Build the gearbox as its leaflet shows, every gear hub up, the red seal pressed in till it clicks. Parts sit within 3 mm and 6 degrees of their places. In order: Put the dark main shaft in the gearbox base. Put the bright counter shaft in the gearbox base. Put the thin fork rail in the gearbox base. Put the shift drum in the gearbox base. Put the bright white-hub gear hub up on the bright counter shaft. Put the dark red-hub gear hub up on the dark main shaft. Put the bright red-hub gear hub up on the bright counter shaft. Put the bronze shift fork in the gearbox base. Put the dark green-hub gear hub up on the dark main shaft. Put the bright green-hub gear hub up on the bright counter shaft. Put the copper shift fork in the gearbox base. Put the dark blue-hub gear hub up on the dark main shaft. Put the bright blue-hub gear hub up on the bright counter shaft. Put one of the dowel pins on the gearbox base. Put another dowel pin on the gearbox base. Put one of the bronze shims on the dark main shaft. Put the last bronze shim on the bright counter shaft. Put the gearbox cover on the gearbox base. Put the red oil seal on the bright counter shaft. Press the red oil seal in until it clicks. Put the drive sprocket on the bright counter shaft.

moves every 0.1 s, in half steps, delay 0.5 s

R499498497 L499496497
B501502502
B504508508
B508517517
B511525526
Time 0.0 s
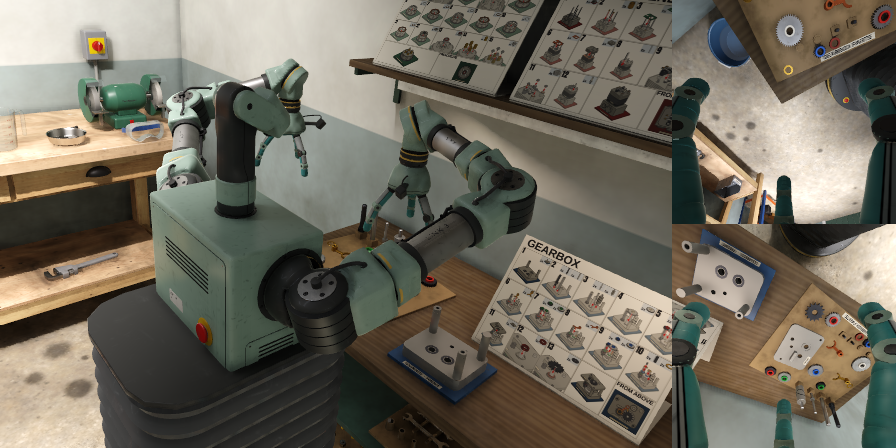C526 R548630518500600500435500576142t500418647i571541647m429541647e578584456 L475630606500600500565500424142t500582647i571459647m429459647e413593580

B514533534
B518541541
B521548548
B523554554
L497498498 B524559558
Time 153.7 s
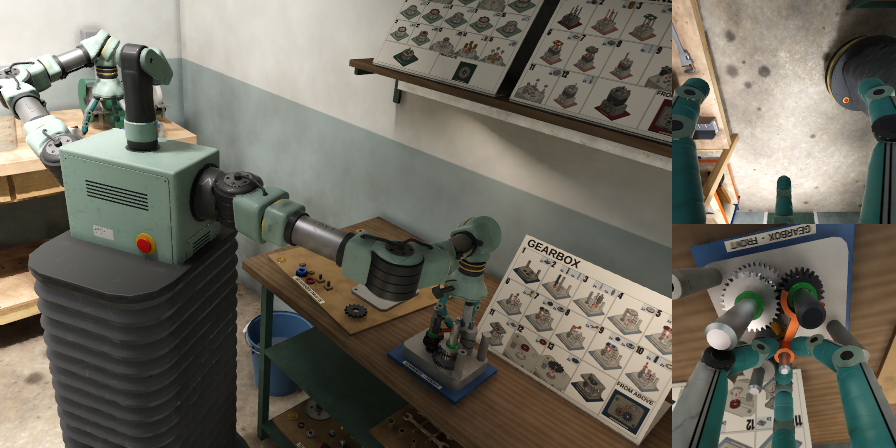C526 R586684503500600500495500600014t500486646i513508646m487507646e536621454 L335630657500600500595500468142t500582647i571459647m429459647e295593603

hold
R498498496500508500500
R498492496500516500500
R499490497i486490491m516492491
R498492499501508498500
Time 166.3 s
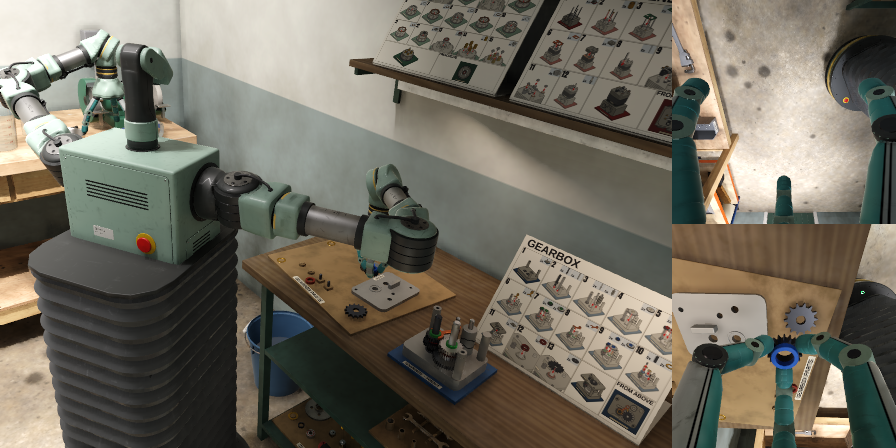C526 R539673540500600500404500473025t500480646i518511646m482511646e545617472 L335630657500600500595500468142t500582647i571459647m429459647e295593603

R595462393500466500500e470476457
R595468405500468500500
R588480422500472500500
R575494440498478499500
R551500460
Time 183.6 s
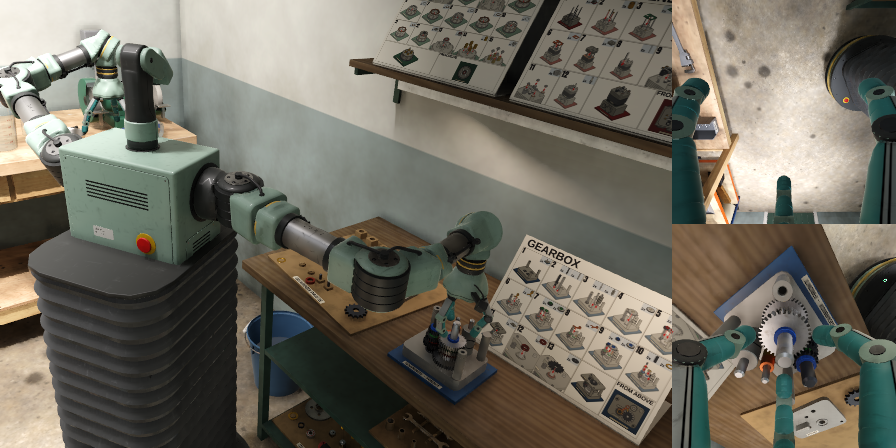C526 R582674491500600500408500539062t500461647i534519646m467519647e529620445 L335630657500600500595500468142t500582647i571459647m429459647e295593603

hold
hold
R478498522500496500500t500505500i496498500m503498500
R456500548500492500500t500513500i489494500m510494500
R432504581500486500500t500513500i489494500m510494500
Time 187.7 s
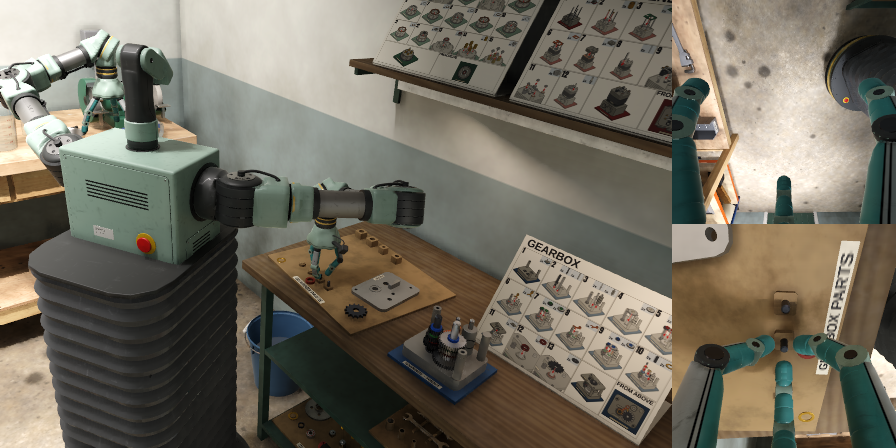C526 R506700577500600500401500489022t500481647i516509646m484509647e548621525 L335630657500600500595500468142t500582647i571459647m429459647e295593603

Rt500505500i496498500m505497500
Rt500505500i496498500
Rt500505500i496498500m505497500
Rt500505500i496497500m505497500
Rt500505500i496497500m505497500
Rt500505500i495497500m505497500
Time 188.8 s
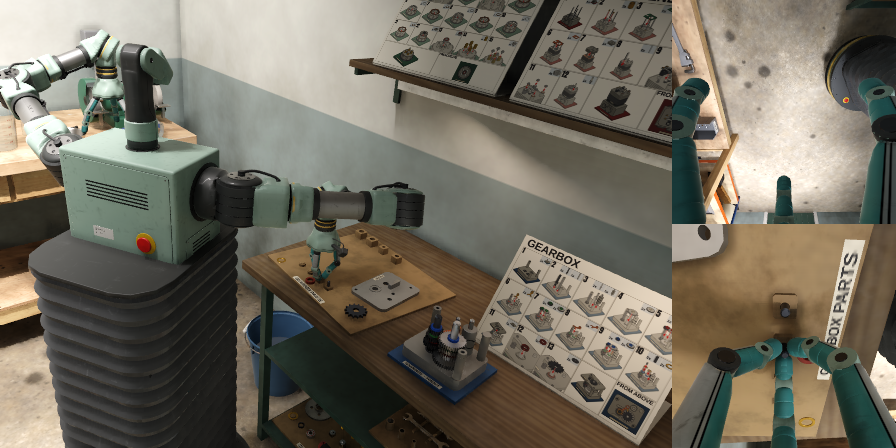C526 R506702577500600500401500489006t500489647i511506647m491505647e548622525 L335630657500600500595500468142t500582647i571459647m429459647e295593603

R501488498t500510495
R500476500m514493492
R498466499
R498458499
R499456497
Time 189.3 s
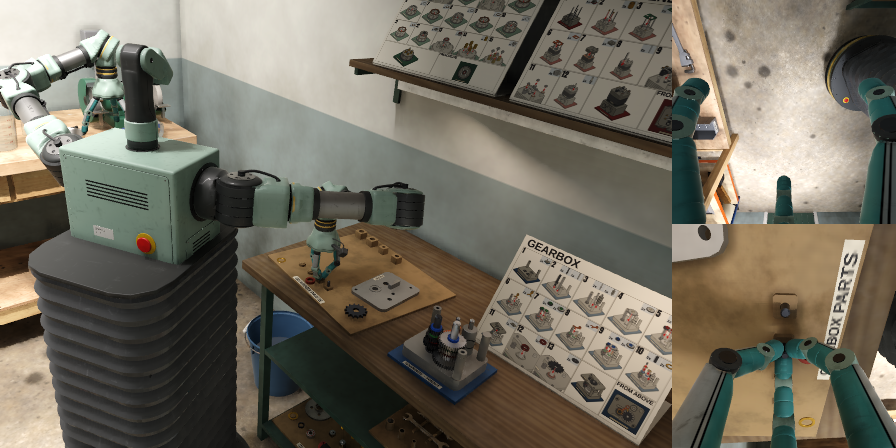C526 R506702577500600500401500489003t500491646i509505646m492504646e548622525 L335630657500600500595500468142t500582647i571459647m429459647e295593603

R501466498
hold
hold
R499494497
hold
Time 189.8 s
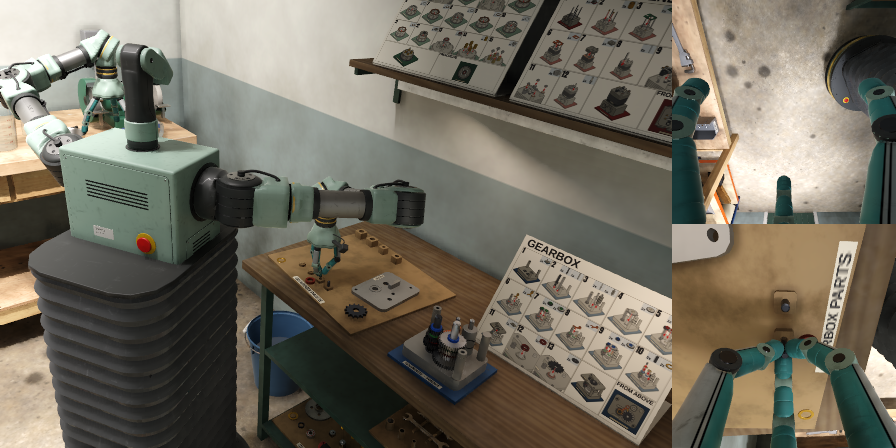C526 R506699578500600500401500489003t500491646i509505646m492504646e548620524 L335630657500600500595500468142t500582647i571459647m429459647e295593603

hold
R524490486500502500500
R552482475500506500500
R584470456501512498500
R602464441501514498500
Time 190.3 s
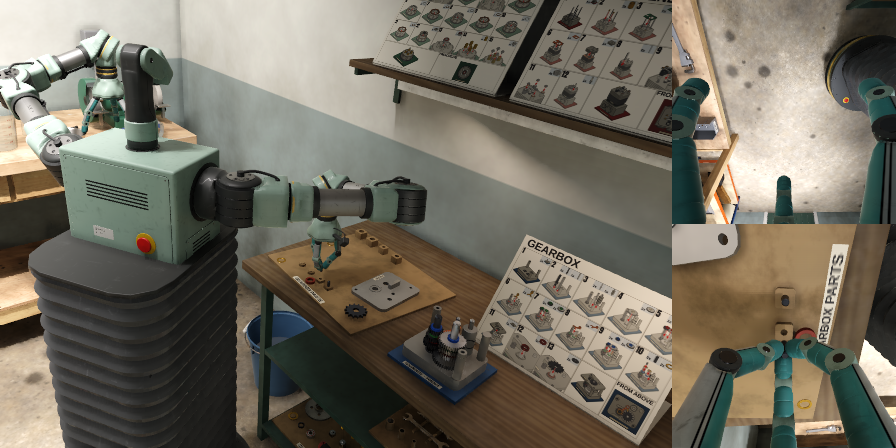C526 R506694578500600500401500489003t500491646i509505646m492504646e548619523 L335630657500600500595500468142t500582647i571459647m429459647e295593603

R611458429500516500500
R614458421500518500500
R611456417500518500500
R608458410500518500500
R604456406500518500500m514494492
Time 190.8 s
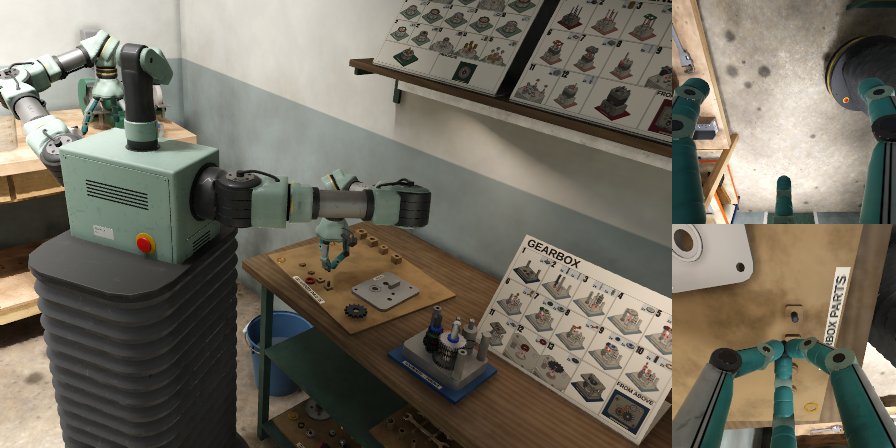C526 R513691574500600500400500492003t500491646i509505646m492504646e549618517 L335630657500600500595500468142t500582647i571459647m429459647e295593603

R602456402498518499500
R600456401498518499500
R596458399498516499500
R596458399500516500500e469514415
R596458396501518498500e468516421
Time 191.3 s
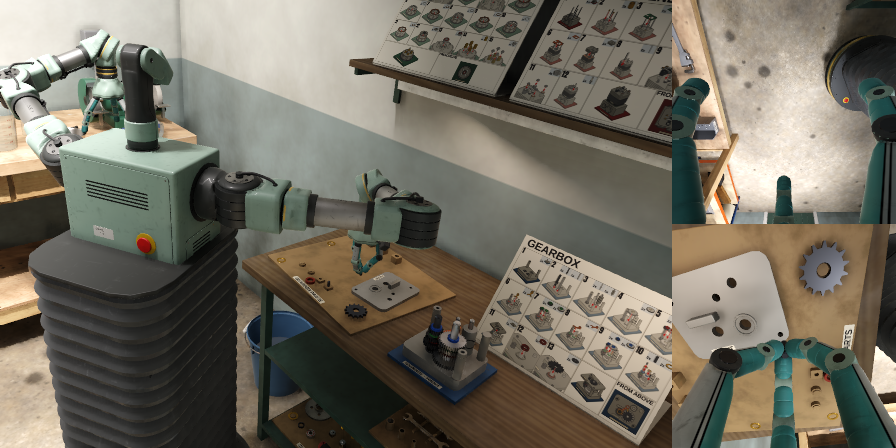C526 R534683559500600500400500504003t500491646i509505646m492504646e550616493 L335630657500600500595500468142t500582647i571459647m429459647e295593603

R596458396501518498500e471516432
R596458396498518499500
R595466401498518499500
R594476407498516499500
R575502428498514499500
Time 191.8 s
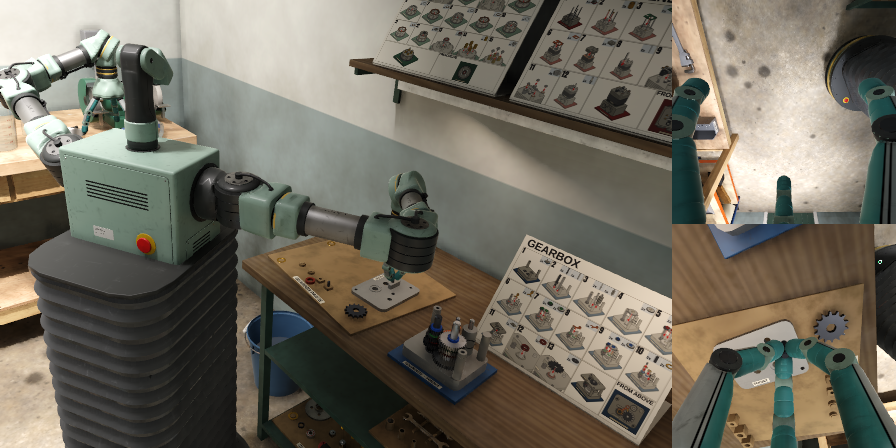C526 R554676541500600500401500515003t500491646i509505646m492504646e545617472 L335630657500600500595500468142t500582647i571459647m429459647e295593603

R551524449
R526528471
hold
R504506493
hold
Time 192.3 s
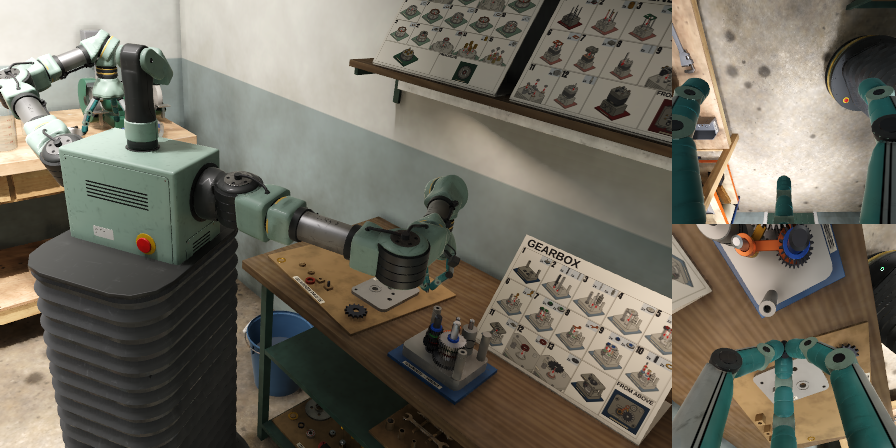C526 R570670523500600500403500525003t500491646i509505646m492504646e539619460 L335630657500600500595500468142t500582647i571459647m429459647e295593603

hold
R498498499
hold
R498504499
R500510500
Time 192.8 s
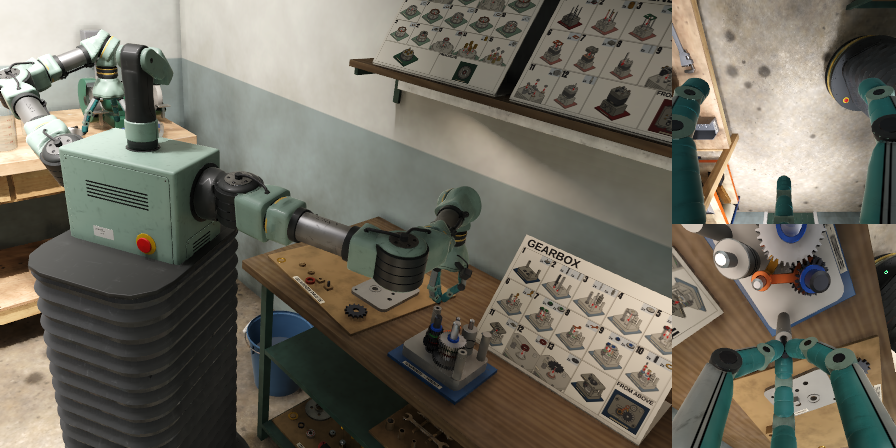C526 R577673517500600500404500529003t500491646i509505646m492504646e538619458 L335630657500600500595500468142t500582647i571459647m429459647e295593603

R500516500
R498518499e501510503
R498520499
R498518499
R498512499
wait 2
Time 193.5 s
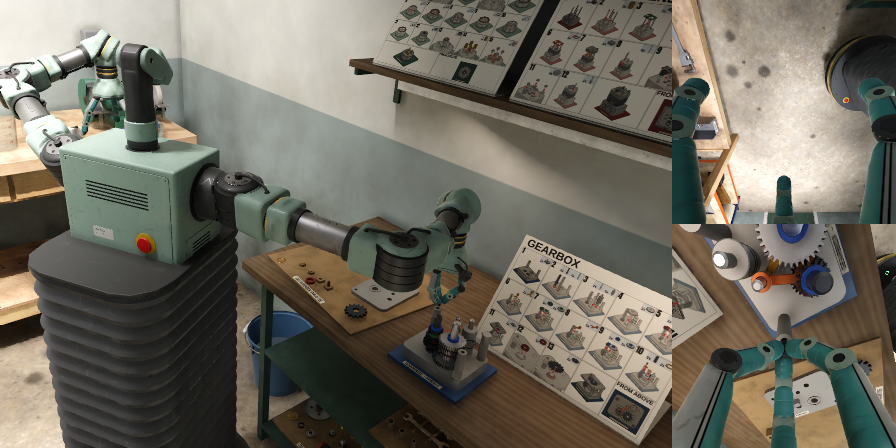C526 R577675517500600499404500529003t500491646i509505646m492504646e538619458 L335630657500600500595500468142t500582647i571459647m429459647e295593603

hold
Rt500509495i487491491m514494492
hold
Rt500507496i490493494m511496494
Rt500502499i497498498m504498498
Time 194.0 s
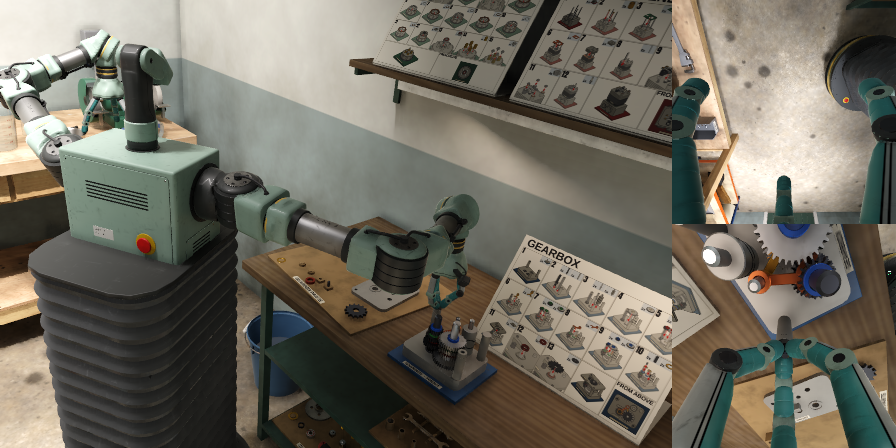C526 R577678517500600500404500529003t500491646i509505646m492504646e538620459 L335630657500600500595500468142t500582647i571459647m429459647e295593603

Rt500499500i501501500m499500500
Rt500498500i502501500m498501500
Rt500497500i502502500m497502500
R499494497t500496500i503502500m497502500
R498486499t500493500i505503500m493504500
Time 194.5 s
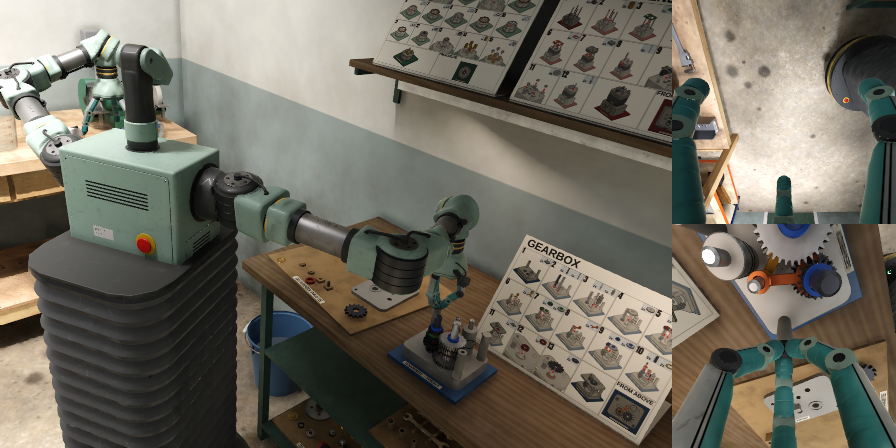C526 R577678517500600500404500529003t500491646i509505646m492504647e538620459 L335630657500600500595500468142t500582647i571459647m429459647e295593603

R496462500
R490440506t500496500
R464436525503494499500
R437450549500488500500
R408480569500484500500e513500526
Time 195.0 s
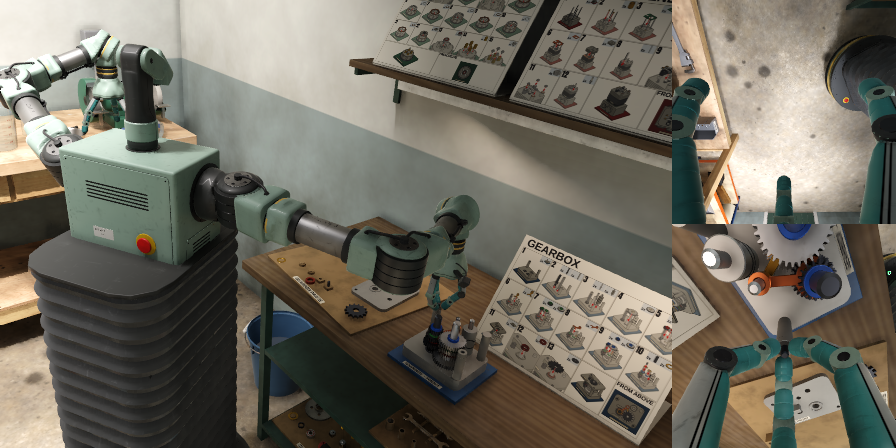C526 R577678517500600500404500529011t500486646i512507646m489506647e538620458 L335630657500600500595500468142t500582647i571459647m429459647e295593603

R391504582500480500500e518504536
R383522589500480500500
R379532591502478501500
R377536590502478501500
R377538590501478503500
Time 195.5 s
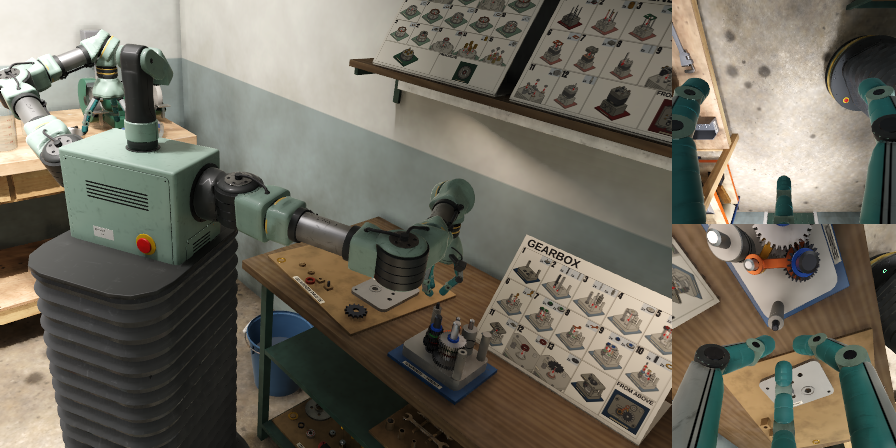C526 R572670521501600500403501526022t500481646i516509647m483509647e539618459 L335630656500600500595500468142t500582647i571459647m429459647e295593603

R377538590501478503500
R377538590501478503500
R377538590502478501500
R378540589502480501500e525486635
R382540586502480501500e518486643 Le502498501
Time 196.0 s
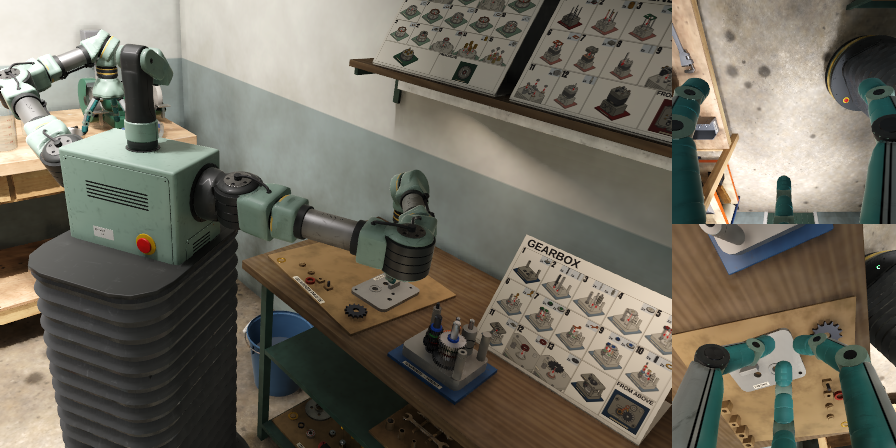C526 R550675539501600500401501512022t500481646i516509647m483509647e543618467 L335630657500600500595500468142t500582647i571459647m429459647e295593603

R390542581502480501500
R407544568502484501500
R426542554502486501500
R453530533
R475518515
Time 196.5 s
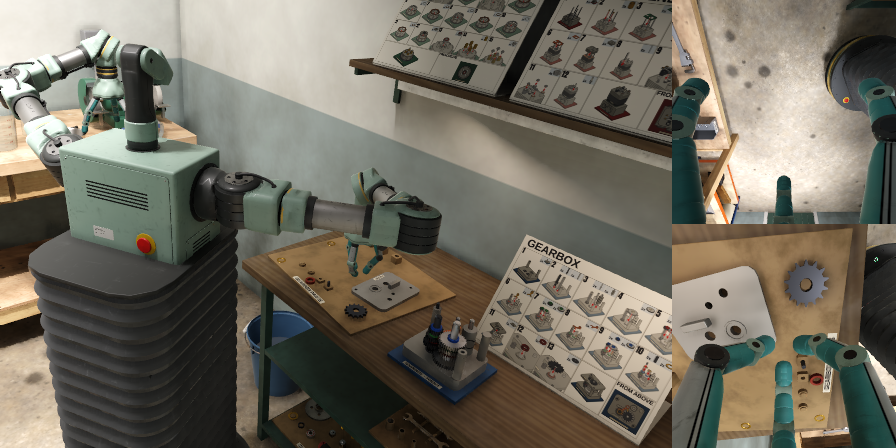C526 R530682555501600500400501499022t500481646i516509647m483509647e549616487 L335630657500600500595500468142t500582647i571459647m429459647e295593603

R490506506
R496500500500500500500
R498498499
hold
R501502498
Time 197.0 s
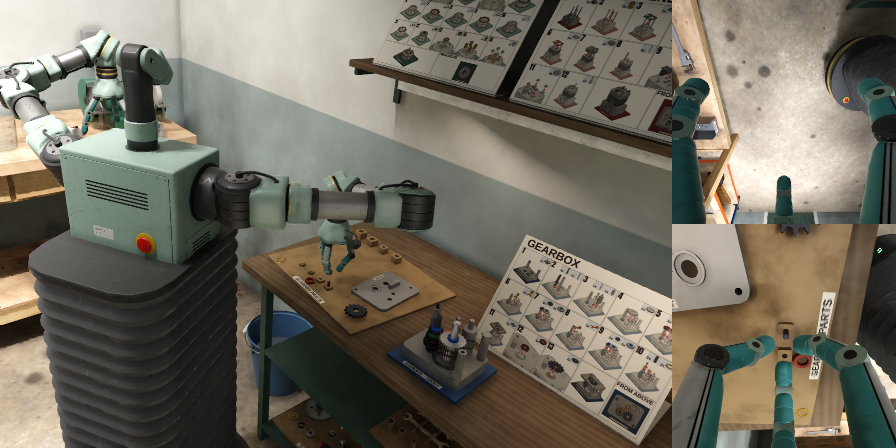C526 R513690568501600500401501489022t500481646i516509647m483509647e550615510 L335630657500600500595500468142t500582647i571459647m429459647e295593603

R501522498
R501544498
R499560497
R499562497
R498544499
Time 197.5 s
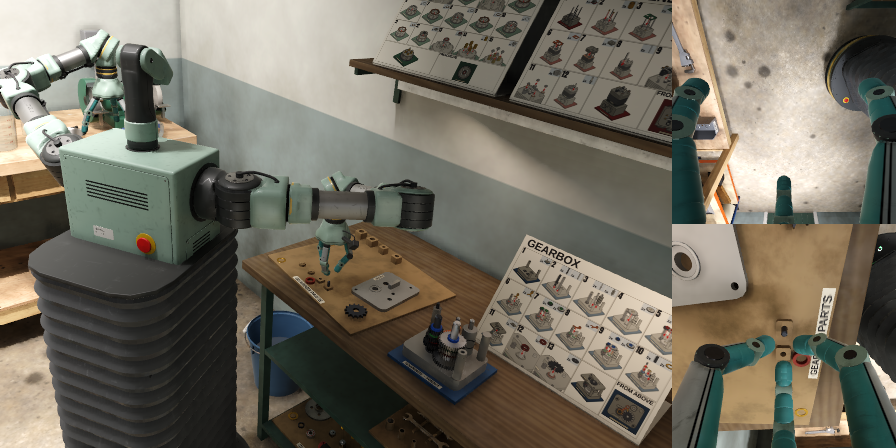C526 R512691569500600500401500488022t500481646i516509647m483509647e550616512 L335630657500600500595500468142t500582647i571459647m429459647e295593603

R499524497
hold
R499502497
hold
hold
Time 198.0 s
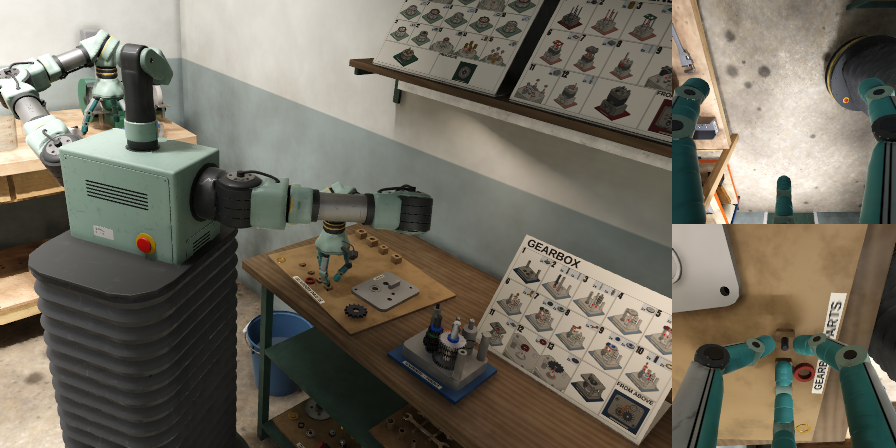C526 R512698569500600500401500488022t500481646i516509647m483509647e550619513 L335630657500600500595500468142t500582647i571459647m429459647e295593603

Rt500504500i497498500m504498500
Ri496498500m505498500
Rt500505500i496497500m505497500
Rt500505500i496497500m505497500
Rt500504500i496497500m505497500
Rt500505500i495498500m505497500
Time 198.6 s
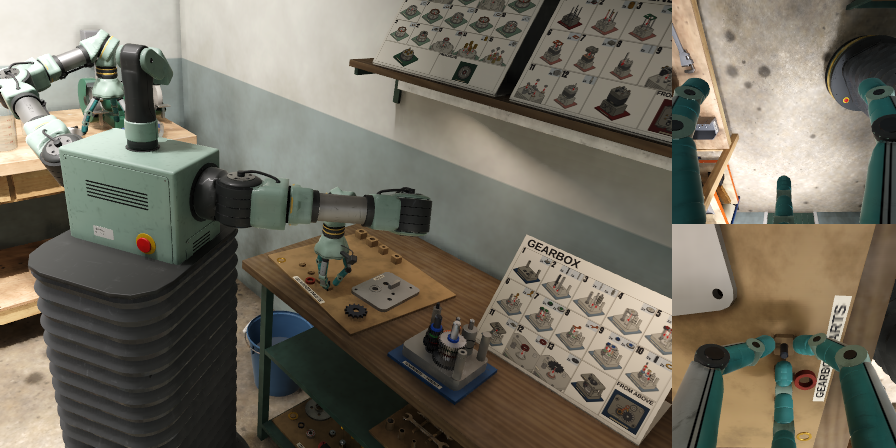C526 R512702569500600500401500488022t500481646i516509647m483509647e550621514 L335630657500600500595500468142t500582647i571459647m429459647e295593603

Rt500505500i495498500m505497499
Rt500501500i498499499m503499499
Rt500504497i493496495m508496495
Rt500508495i488493492m513493492
Rt500510494i486492491m514492490
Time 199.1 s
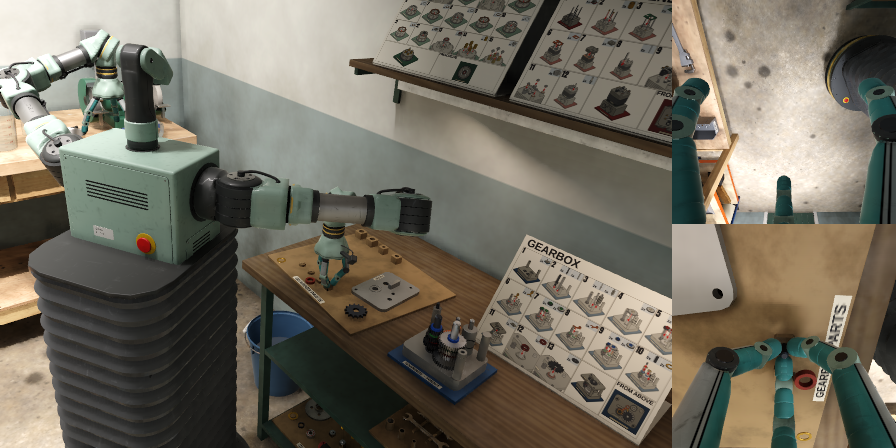C526 R512702569500600500401500488008t500488646i511506647m490506647e550621514 L335630657500600500595500468142t500582647i571459647m429459647e295593603

R501494498
R501486498
R501476498m513493492
R499466497
R499458497
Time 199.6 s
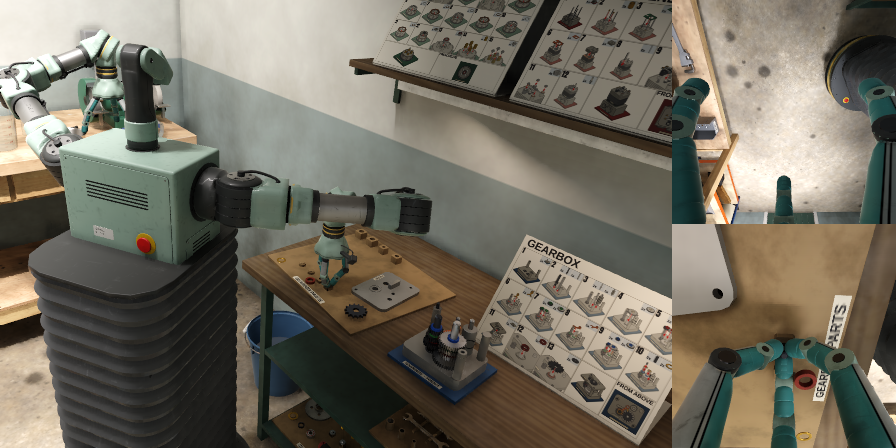C526 R512702569500600500401500488003t500490646i509505646m492504647e550621514 L335630657500600500595500468142t500582647i571459647m429459647e295593603

R498454499
R498464499
hold
hold
hold
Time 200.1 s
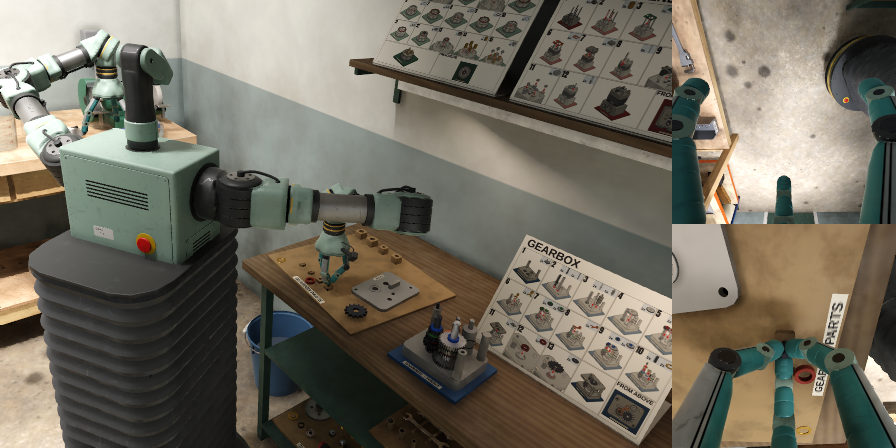C526 R512699569500600500401500488003t500491646i509505646m492504646e550620513 L335630657500600500595500468142t500582647i571459647m429459647e295593603

hold
R523490481500496500500
R547480460500490500500
R573468431500486500500
R586460409500482500500
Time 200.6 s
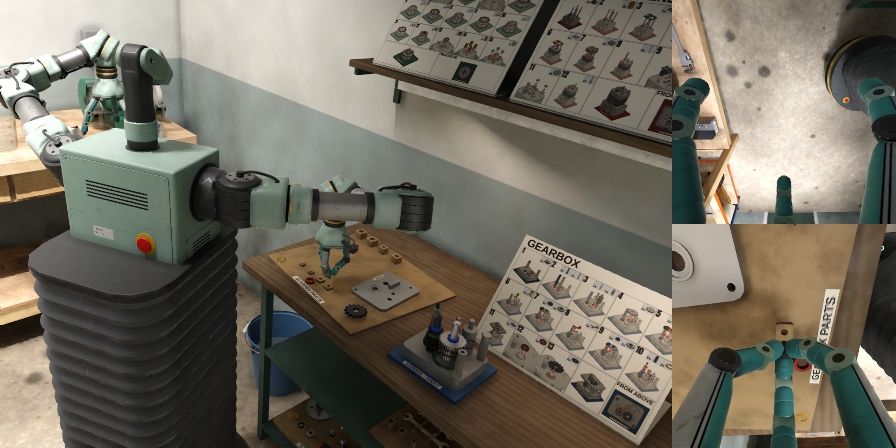C526 R512694569500600500401500488003t500491646i509505646m492504646e550618512 L335630657500600500595500468142t500582647i571459647m429459647e295593603

R589458392500480500500
R587456384500478500500
R579456377500478500500
R575456372500478500500
R568456368500478500500e443520353
R565458366498476499500e437522366
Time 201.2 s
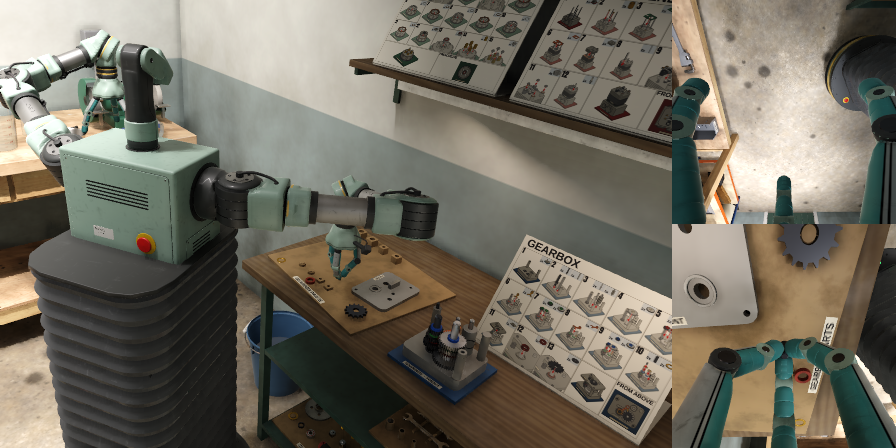C526 R518691563500600500401500484003t500491646i509505646m492504646e550616499 L335630657500600500595500468142t500582647i571459647m429459647e295593603

R561458364498476499500
R561460364498476499500
R564460364498478499500
R566462365498478499500
R571462368500478500500e433476421
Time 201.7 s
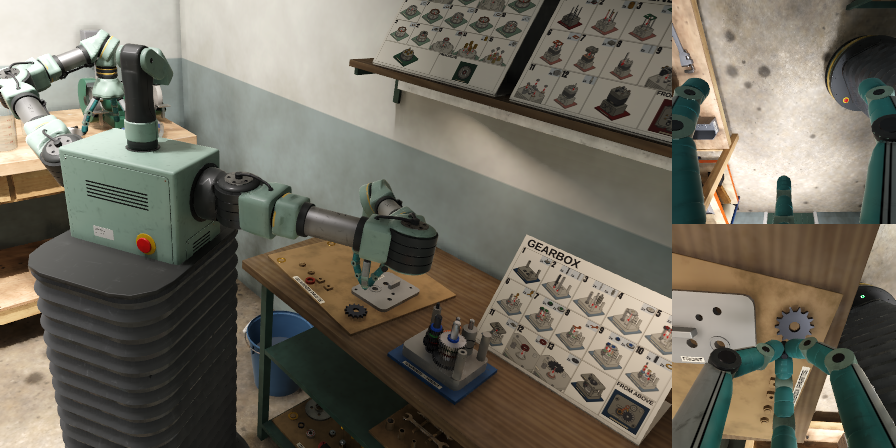C526 R536682539500600501405500469003t500491646i509505646m492504646e543618468 L335630657500600500595500468142t500582647i571459647m429459647e295593603

R576464371500476500500e442472436
R585464376500476500500e451468453
R595466382498476499500e467460469
R603470391498476499500e485464486
R612474401498478499500e501464503
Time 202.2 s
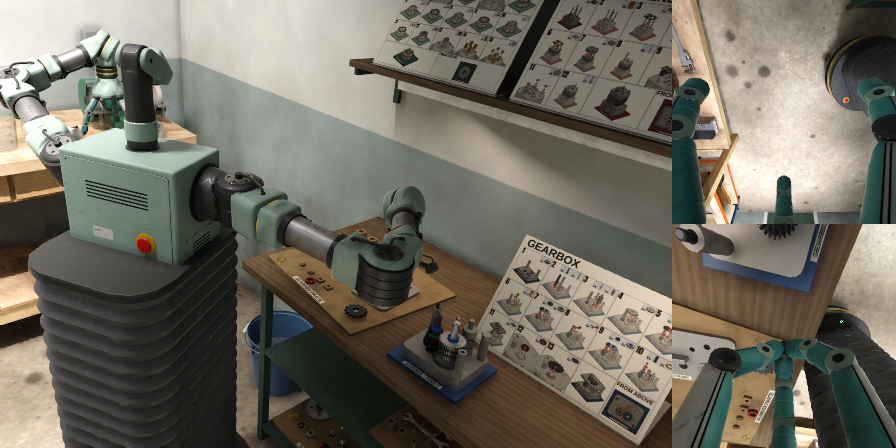C526 R548675513500600500411500455003t500491646i509505646m492504646e529619445 L335630657500600500595500468142t500582647i571459647m429459647e295593603

R614488416498478499500e520472521
R608504431498480499500e528488528
R583526454e529504529
R551542472501490498500
R524540486
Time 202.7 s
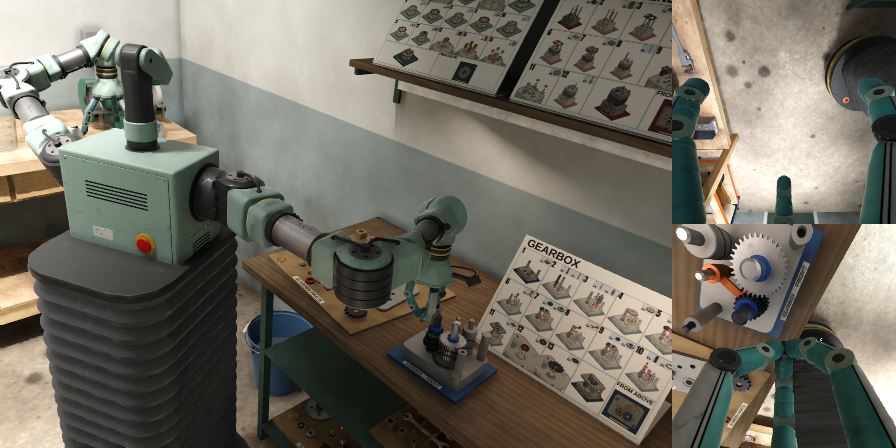C526 R564669490500600500418500442003t500491646i509505646m492504646e520613436 L335630657500600500595500468142t500582647i571459647m429459647e295593603

hold
hold
R498500499498500499500
hold
hold
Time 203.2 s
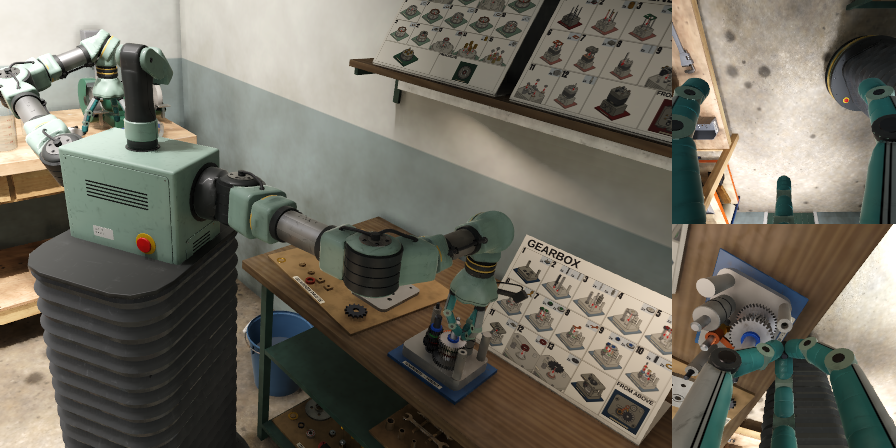C526 R583670478499600500426499433003t500491646i509505646m492504646e524611440 L335630657500600500595500468142t500582647i571459647m429459647e295593603

R498504499
R498510499
R498516499
R498518499
R498518499
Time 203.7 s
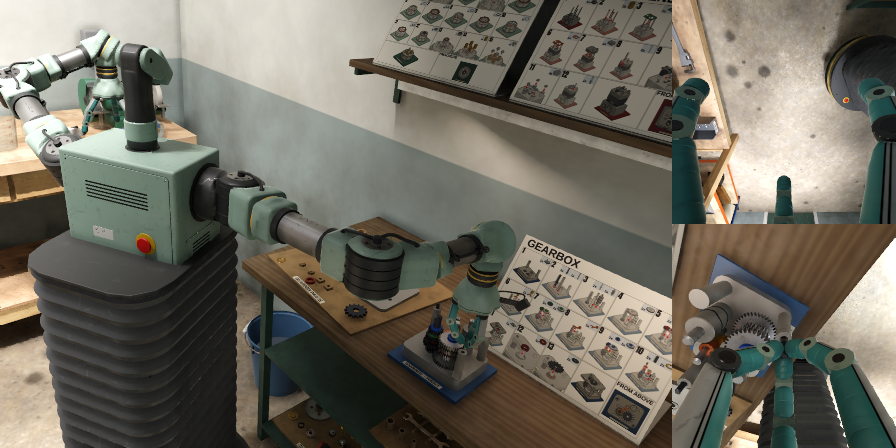C526 R584674477500600500426500432003t500491646i509505646m492504646e525612440 L335630657500600500595500468142t500582647i571459647m429459647e295593603

R498518499
hold
hold
hold
Ri487491492m513493493
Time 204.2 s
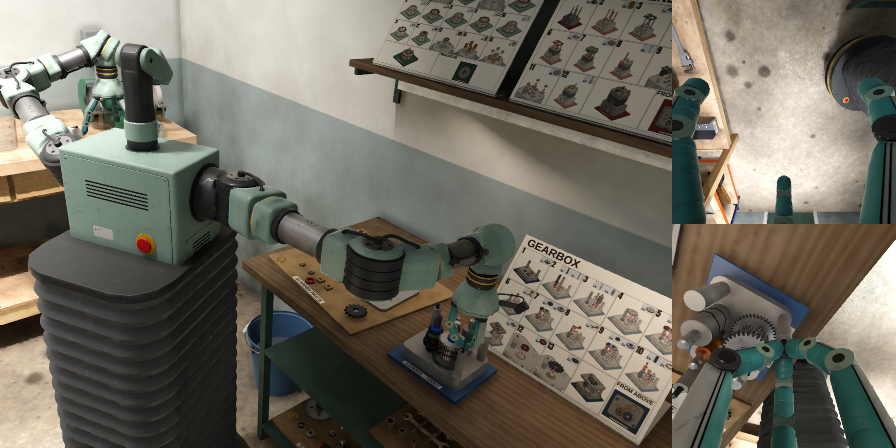C526 R584676477500600499426499432003t500491646i509505646m492504646e525613440 L335630657500600500595500468142t500582647i571459647m429459647e295593603

hold
hold
Rt500505497i494495496m507496496
R499500497500498500500t500501500i500501500m500500499
Rt500499500i501501500m499501500
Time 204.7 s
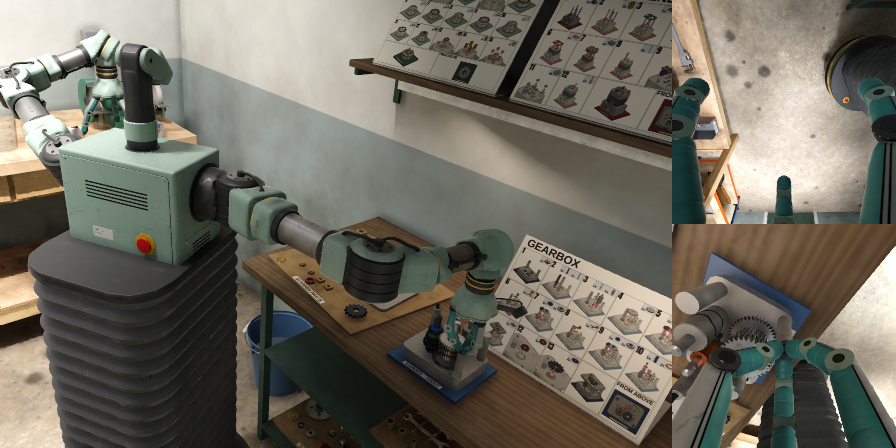C526 R584679478500600500426499432003t500491646i508505646m492504646e525614440 L335630657500600500595500468142t500582647i571459647m429459647e295593603

R499498497500500500500t500497500i502501500m498501500
R498494499t500496500i503501500m497502500
R498486499t500495500i504502500m495503500
R498472499i504502500
R498456499
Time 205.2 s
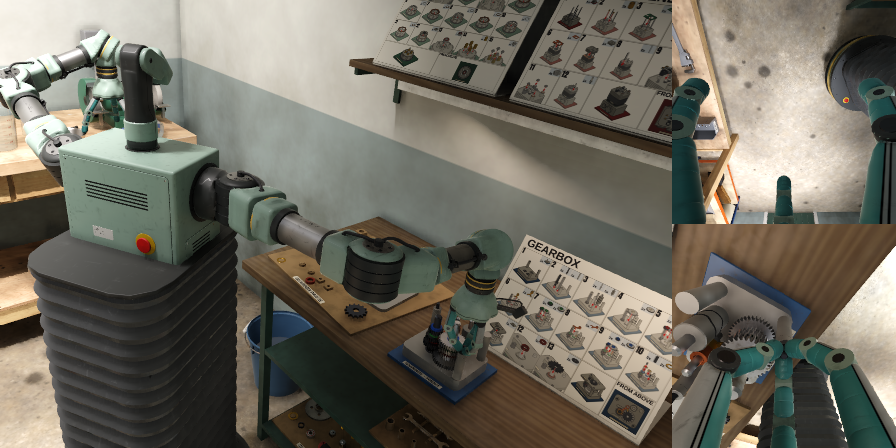C526 R584679478500600500426499432003t500490646i509505646m492504647e525614440 L335630657500600500595500468142t500582647i571459647m429459647e295593603

R498440499t500499500
R498430499e501474503
R498430499
R498440499
R498458499
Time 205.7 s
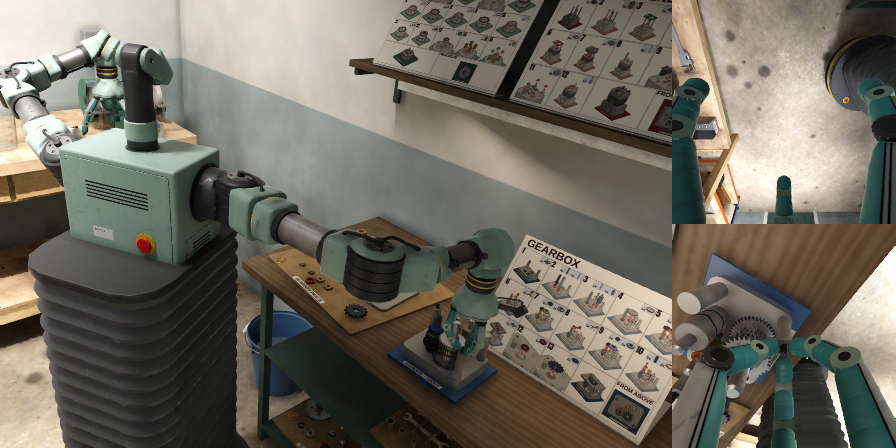C526 R584678477500600499426499432015t500485646i513508646m487508647e525613440 L335630657500600500595500468142t500582647i571459647m429459647e295593603

hold
hold
hold
hold
Rt500499501
